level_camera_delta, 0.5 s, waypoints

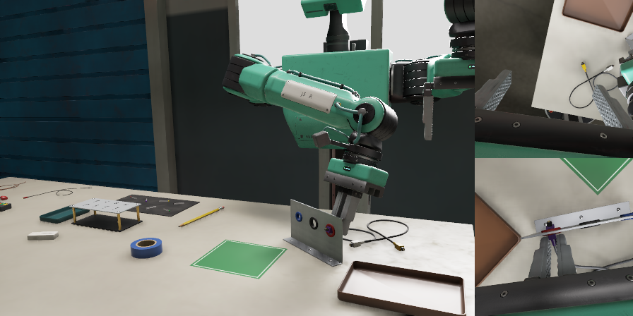R 178 266 731, -34 93 -16, -44 0 90, 9. L 377 92 674, 0 100 0, -92 0 39, 110. Camera 324, -1 17 98, 100 4 0

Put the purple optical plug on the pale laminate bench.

R499497501500500499519 L500500500500500500500
